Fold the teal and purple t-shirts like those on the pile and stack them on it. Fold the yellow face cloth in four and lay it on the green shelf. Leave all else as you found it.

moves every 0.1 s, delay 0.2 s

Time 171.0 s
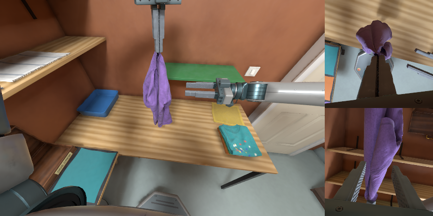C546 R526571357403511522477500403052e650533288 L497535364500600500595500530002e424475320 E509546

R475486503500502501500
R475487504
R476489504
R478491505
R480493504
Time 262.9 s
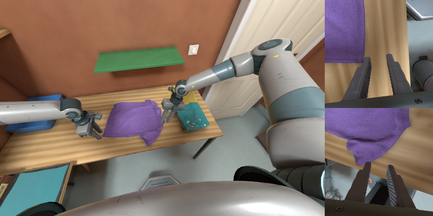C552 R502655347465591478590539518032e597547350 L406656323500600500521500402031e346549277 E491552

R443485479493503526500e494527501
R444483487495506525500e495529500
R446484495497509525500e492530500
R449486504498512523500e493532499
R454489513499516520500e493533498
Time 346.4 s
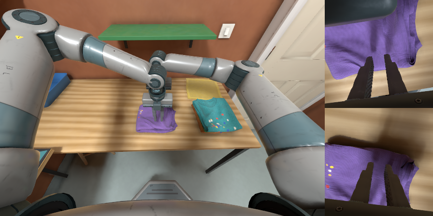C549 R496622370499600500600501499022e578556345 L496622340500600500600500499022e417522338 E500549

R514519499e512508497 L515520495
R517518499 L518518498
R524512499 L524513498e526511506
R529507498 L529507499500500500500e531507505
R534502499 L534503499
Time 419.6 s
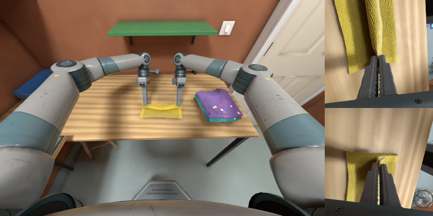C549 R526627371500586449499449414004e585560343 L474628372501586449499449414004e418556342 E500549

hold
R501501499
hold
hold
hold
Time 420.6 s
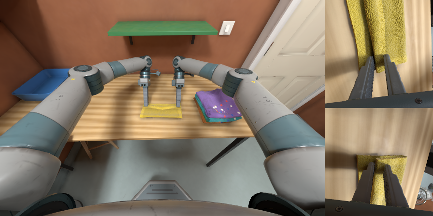C549 R526632374500583444499444417019e577564344 L474632375500583444499444417020e427561343 E500549

R500498500505500500500 L500498499505500499500
hold
hold
hold
R501499499504500500500 L500499499503501500500
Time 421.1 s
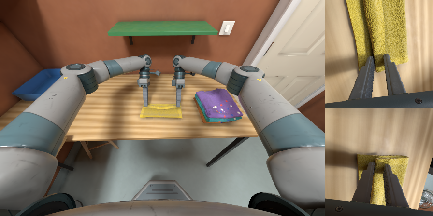C549 R526632375501587450499450413019e581561344 L474632376501586450498450414020e422559343 E500549

R501499499507500500500 L500499499507501501500
R501499499510500500500 L500499499510500500500
R500499498511500500500 L500499499512500500500
R500500499512500500500 L500500499513500500500
R499500500513500500500 L500500500514500500500e483490497
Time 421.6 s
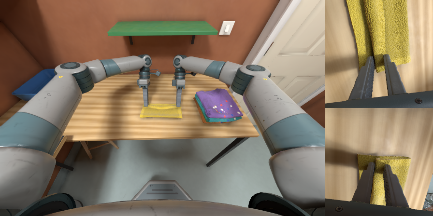C549 R526632375500590457499457410019e585560343 L474632376500590457498457410020e418557342 E500549

R500500500514501500500 L500501500514500500500
R500500500515501500500 L500500500515500500500
R501501500516500500500e519491494 L500501500515500500500
R500503500516500500500 L499502501516500500500
R500503501517500500500 L499503501516500499500
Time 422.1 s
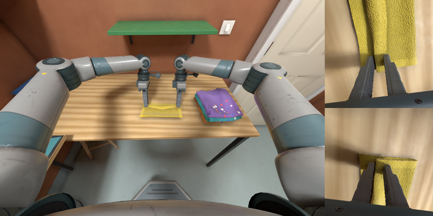C549 R526632375500597477498477403019e594556341 L474632376499597477498477403020e409552340 E500549

R500503502516500500500 L500503501516500499500
R500501506512500500500 L500502505512500499500
R500501511508500500500 L501501511508500500500
R500500517505500500500 L500500517505500500500
R500501521 L500500521504500500500
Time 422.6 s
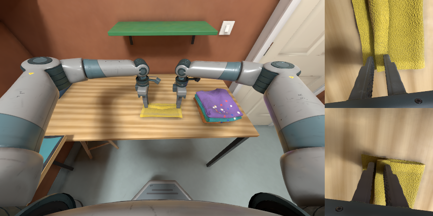C549 R527633377501600500498500400019e601554339 L474634378500600500498500400020e401550337 E500549

R500500522502500500500 L500500522
R500499520 L501500520
R501499518 L501500518
R501499516 L501499516
R501497514 L500497514
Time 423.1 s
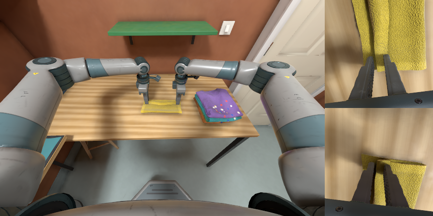C549 R526634386501600503498503400019e599555340 L474634387500600503498503400020e404551338 E500549

R500494511 L501494512
R500490509 L500490509e508495503
R500489507 L500488507e507494503
R500491504 Le504496502
L500495501
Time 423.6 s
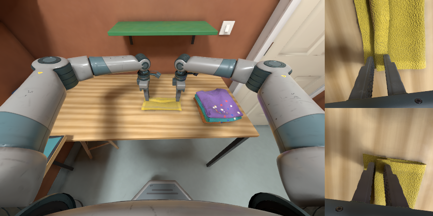C549 R527632392501600503498503400019e596554341 L474632392500600503498503400020e407551339 E500549

hold
hold
hold
R500495498 L500496498
R500491498500500501500 L500492498
R500487498501500501500 L500488498
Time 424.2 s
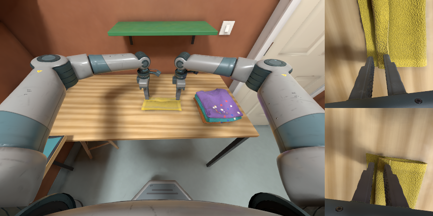C549 R527631393501600504498504400019e596553341 L474630393500600504498504400020e407549339 E500549

R500486497 L500486497
R500487496 L500487495501500500500
R500489495501499500500 L499489495
R500492495 L499493496501500500500
R500496497501500500500
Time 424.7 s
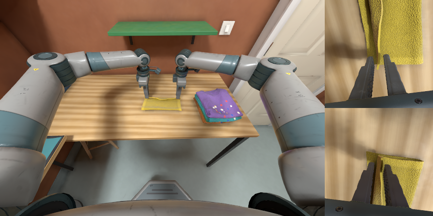C549 R526626392500600504498504400019e597551341 L474626393500600504498504400020e407547339 E500549

L501498498
hold
hold
L500499499
hold
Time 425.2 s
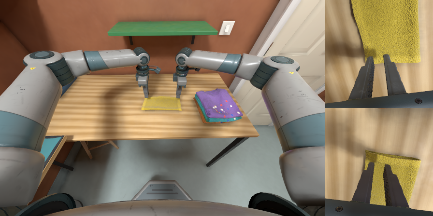C549 R526625391500600505498505400019e598550340 L474625392500600505498505400020e406546338 E500549

hold
R499499499
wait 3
R501498500500496500503e498498501 L503498493500496499500
R501497501499492500500 L507497487500493499503
R501496501499489501500 L510496481499489499500
R501496501498488501500 L511496479499488499500
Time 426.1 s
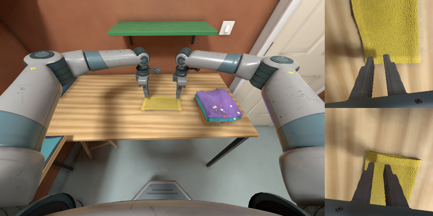C549 R526625391500600505499505400022e598550340 L474625391500600505499505400020e406546338 E500549

R502497502498487501500 L513496478499487499500
R502497502498486500505 L514497478499486498504e503498501
R502497502498485500500 L516497479498485498500e504497501
R502497502498484501500 L517497479498484498503
R501497502498483501500 L518497480498484498500
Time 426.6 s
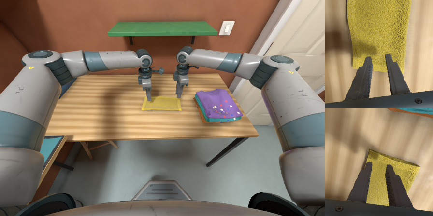C549 R527624392498600502518503402027e597550340 L479624383501600504517504402027e405546338 E500549

R501498502499483501504 L519498481499483498500
R501498502499483501500 L520499483500482498500
R501499501500482502500 L522499484501482499503
R501499501500482502500 L524499485501482499500
R502499501500481502503e498501501 L526499486502482500500
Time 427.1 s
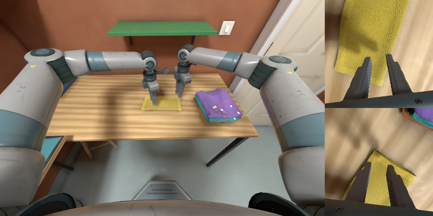C549 R527623394497600499542500409031e596550341 L487623375503600503542501409030e408545339 E500549

R502499502500481502500 L527499487502481500500
R501499502501481503500 L528500488503481500504
R500500501501481503500 L527500490503481499500e524497505
R501500501500481503504 L528500491503481499500
R501500501500481503500 L527500493503481499500
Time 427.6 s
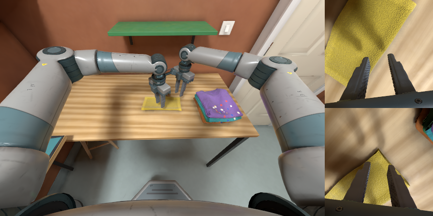C549 R528623395494600497566502425034e597551341 L499623370502600506566504425037e416544342 E500549

R500499501500481503500 L526500496502481500500
R500500500500482503500e497503501 L524500498502482501500
R500501500500482503500 L523501500502482501503
R501502500500482503500 L522501501503482502500
R500503499500482503503 L521502502503483502500
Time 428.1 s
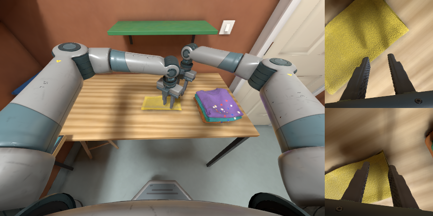C549 R528623396490599495586506449038e597553340 L511623368499599511586506449038e431542344 E500549

R500503499500483503500 L521502502503483502500
R500503499500484503500 L519503502502484501500
R500503499500485502500 L518504502502485501500
R500504499500485502500 L516505503502485501503
R499507499500486502500 L514507504502486502500
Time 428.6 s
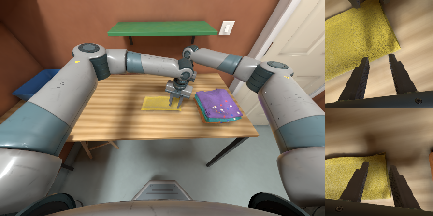C549 R529625396487599492595510471041e597555340 L520625369493599513595510471040e442543345 E500549

R500511499500487502500 L513511504502487502500
R500516499501488502500e496508501 L512516504501488501500
R500519499501489502500 L510519505501489501500
R499515499 L506515503
R499507499500496500500
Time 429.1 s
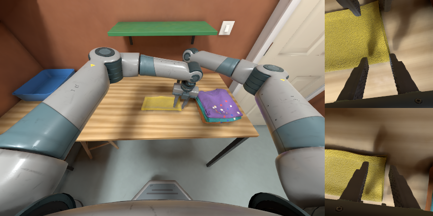C549 R529629396486598489599513492041e596558341 L527629371488598513599513492043e453546344 E500549

hold
R499499499
hold
hold
hold
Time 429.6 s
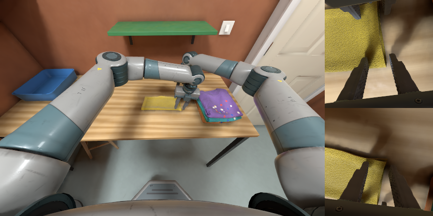C549 R529633396486598488599514499041e595559341 L528633372486598513599514498043e456549344 E500549

L499498500
L498498500
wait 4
R499500499 L499501499
R499501498 L499502499
R498502498 L499503499
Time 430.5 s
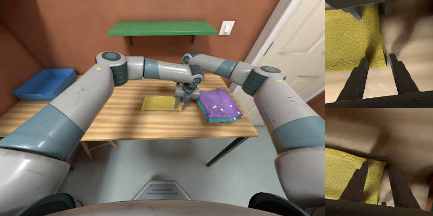C549 R529633396486598488599514498041e595559341 L528633372487598513599514498043e456549344 E500549

R499503498 L499503500
R499503499 L499503500
R499502499 L498503500
R498502499 L498503499
R498502498 L498503499
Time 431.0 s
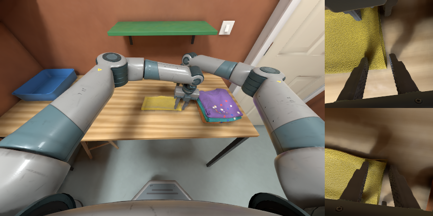C549 R529634396486598488599514498041e595560341 L528634372487598513599514498043e456550344 E500549

R499502498 L499503499
R499502498 L499503500
R499502499 L499503500
R499502499500500500496 L498503500500500500495
R498502499
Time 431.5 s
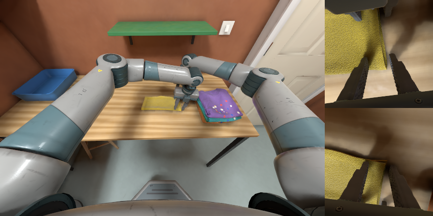C549 R528636396486598488599514498041e595561341 L528635372487598513599514498043e456551344 E500549

R497502499500500500496 L497502500500499500491
R496501499 L496502500
R496501499500500500496 L495502500500500501487
R495501499 L494502500
R495501499500500501495 L495501499500500501495
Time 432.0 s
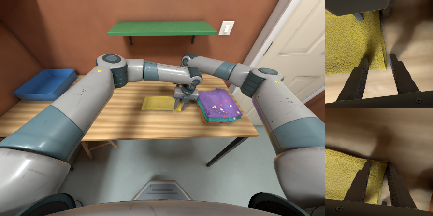C549 R528636396486598488599513498034e594561341 L528636373487598513599513498041e455551345 E500549

R495501499 L494501499
R496500499500500500497 L495501499500500500497
R496500498 L495501500
R496501498500500500496 L496501500500500500496
R496501498 L496501500
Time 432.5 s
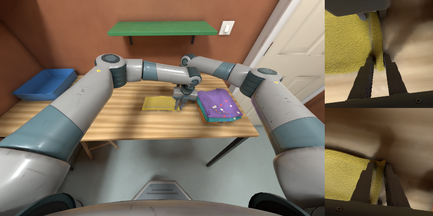C549 R527636396486598488599514498022e594561341 L526636373486598512599514498022e454551344 E500549

R497501499500500500495 L496502499501500500495
R496501499 L495502499
R496501499499500499493 L495502499500500500493
R495501499499500500493 L494501500500500500493
R494501499500500500495 L494502500500500500494
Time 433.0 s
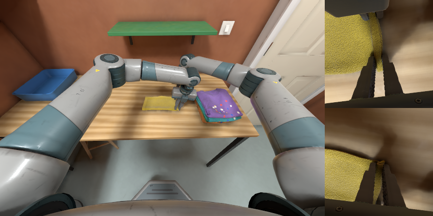C549 R525636396486598489599514498013e593562341 L525636373486598513599514498014e453551345 E500549

R495501499500500500495 L494502500500500500494
R496501499500500500495 L496502499500500500495
R498502499 L497502499499500500495
L498502499499500499495
hold
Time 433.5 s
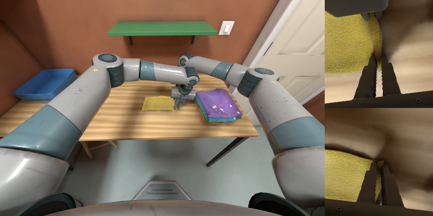C549 R524636396486598488599514498010e592562342 L523635373486598513599514498010e452551345 E500549

hold
L498503499500500500500
hold
hold
R497494499500500497500 L497495499500500498500
R496487499500501495500 L496488499500500496500
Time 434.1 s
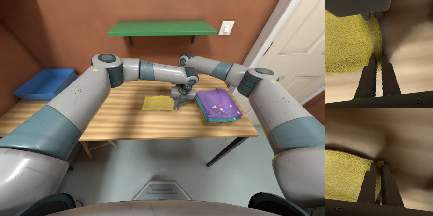C549 R524636396485598488599515498010e592562342 L523635373487598513599514498010e451551345 E500549

R495481499500501493500 L495482499500500495500
R495479499500501494500 L495481499500501495500
R497484499 L497485499500501496500
R499491499500500498500
L499497499
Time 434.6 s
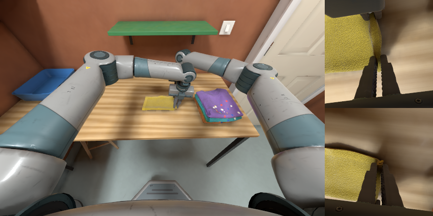C549 R523630395492599488600508497009e589558343 L522630373492599513600508497009e447549345 E500549

hold
hold
L500499498
R501499498 L501499498 B501501500
R502499497 L503499497 B502502500
R504499496 L504499496 B503504500
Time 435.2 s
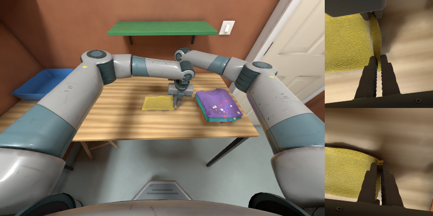C549 R522629396493599488600506497009e587557343 L522629373493599513600507497009e445548345 E500549

R506499494 L506499494 B504506500
R508499492 L508499492 B505508500
R510499491 L509499491 B507509500
R512499490 L511499490 B508510500
R513499490 L513499489 B508511500
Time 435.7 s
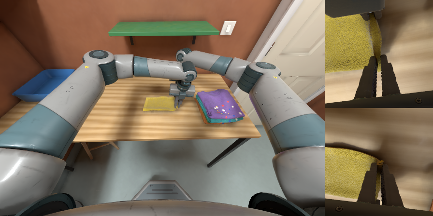C549 R525629394493599488600507497009e590557342 L524629371493599513600507497009e446548345 E500549

R514500488 L515500488 B508512500
R515499487e516498494 L515499487e517499497 B509512500
R515498487 L515499487 B510513500
R516498488 L516499488 B510513500
R515499488 L515499488 B509513500
